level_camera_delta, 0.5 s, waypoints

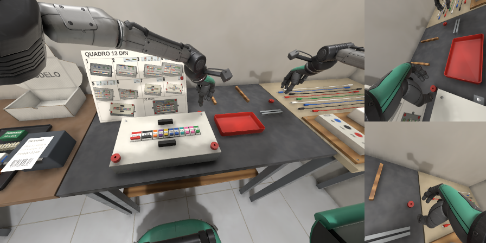R 534 316 549, 0 100 0, 37 1 93, 40, tips 15 19 124, 24 75 125, 6 74 125, -10 40 66, -21 39 59. L 103 316 434, 0 100 -1, -59 -1 -80, 40, tips 15 -19 124, 23 -74 125, 6 -74 125, -10 -40 66, -22 -39 59. Base. Head -9 38. Camera 426, 2 72 70, 100 -2 0

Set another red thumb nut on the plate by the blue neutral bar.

R500500499500500500501t500501500i500499500r500500500l501500500 L500499499500500500500t500500500i500501500r500500500l500500500 B528501500 E500500
